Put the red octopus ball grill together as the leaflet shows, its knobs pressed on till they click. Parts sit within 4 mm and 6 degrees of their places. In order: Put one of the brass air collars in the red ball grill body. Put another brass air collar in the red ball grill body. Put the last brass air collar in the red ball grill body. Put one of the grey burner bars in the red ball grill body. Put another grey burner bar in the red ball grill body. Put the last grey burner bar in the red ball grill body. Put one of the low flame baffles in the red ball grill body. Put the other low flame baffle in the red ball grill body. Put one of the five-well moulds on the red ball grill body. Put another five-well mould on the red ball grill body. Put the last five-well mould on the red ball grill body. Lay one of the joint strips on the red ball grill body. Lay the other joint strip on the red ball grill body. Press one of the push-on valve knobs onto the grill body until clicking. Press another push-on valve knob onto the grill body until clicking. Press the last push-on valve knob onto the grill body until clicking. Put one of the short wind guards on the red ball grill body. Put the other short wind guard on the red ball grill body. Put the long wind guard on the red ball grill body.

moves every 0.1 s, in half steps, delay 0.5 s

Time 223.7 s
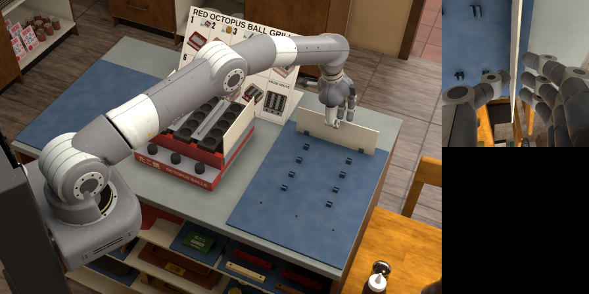C547 R585801563523597506543484589014t500481676i530517678m500518678r470517678e496704499

Rt500505500m500495500r500495500
Rt500505500i500496500m500495500
Rt500505500i500495500m500495500r500495500
Rt500505500m500495500r500495500
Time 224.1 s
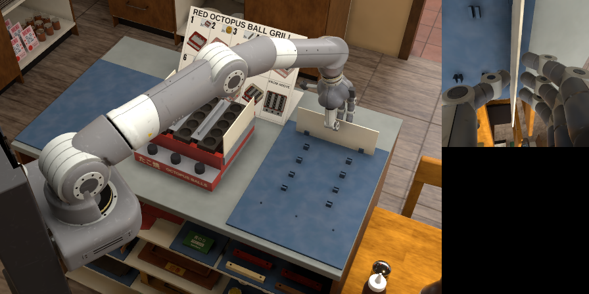C547 R585802563523597506543484589014t500481676i530517678m500518678r470517678e496704499

Rt500505500i500495500m500495500r500495500
Rt500501500i500500499m500499500r500499500
Rt500511494i500495497m500495497r500494497
Rt500522488i500490495m500489494r500489494
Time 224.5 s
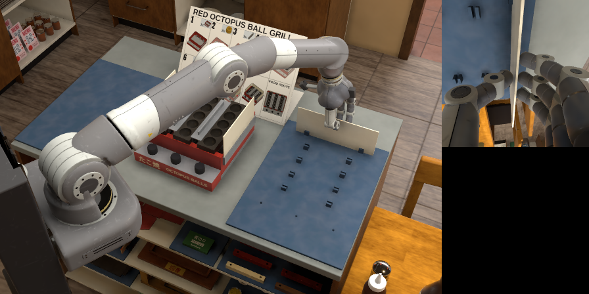C547 R585803563523597506543484589005t500485676i530513678m500513678r470513678e496704499

Rt500529483i500486494m500485492r500484492
Rt500527484m500485493
hold
hold
hold
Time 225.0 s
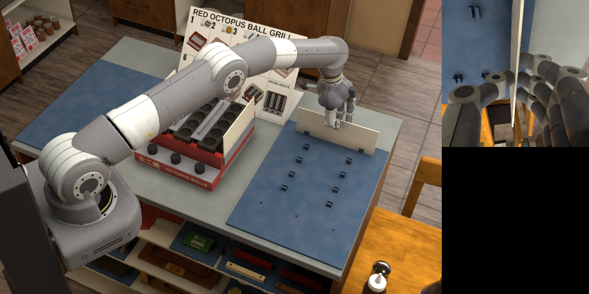C547 R585802563523597506543484589000t500487676i530510677m500510678r470510678e496704499

hold
R500496500
R500494500
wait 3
R497470501
R490442501
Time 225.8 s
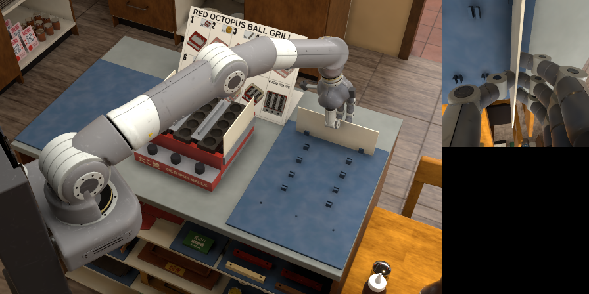C547 R585803563523597506543484589000t500489675i530509677m500509677r470510677e496704499

R462436511500502500500
R430452523
R406464533497500501500
R395472538496500503500
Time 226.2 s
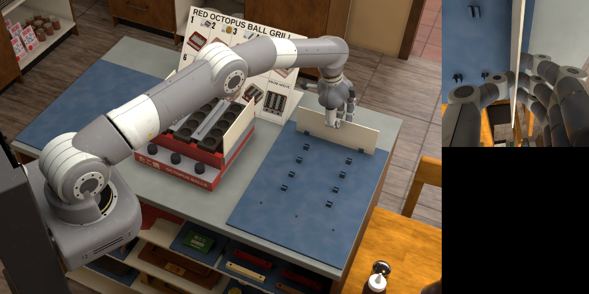C547 R585800563523597506543484589000t500489675i530509677m500509677r470510677e496703499

R393474537496502503500
R394474535496502503500
R393474537496502503500
R393476537496502503500
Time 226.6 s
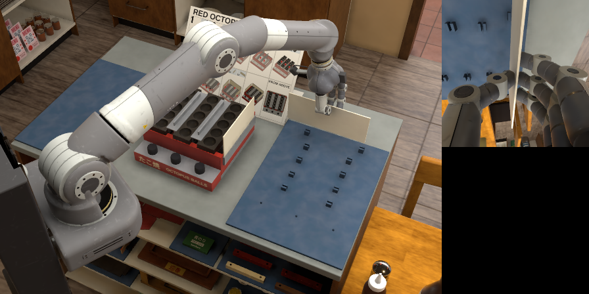C547 R571789567523597506543484589000t500489675i530509677m500509677r470509677e488686501

R393476537496500503500
R393474537496500503500
R396474536496502503500
R395476538
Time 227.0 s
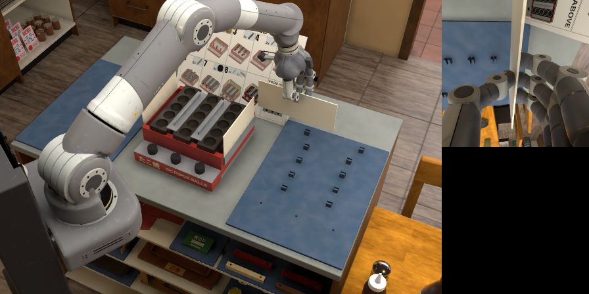C547 R550784574522597504544486589000t500489675i530509677m500509677r470509677e478676504

R393478537496500503500
R397482534496500503500
R412488531498502504500
R429498525
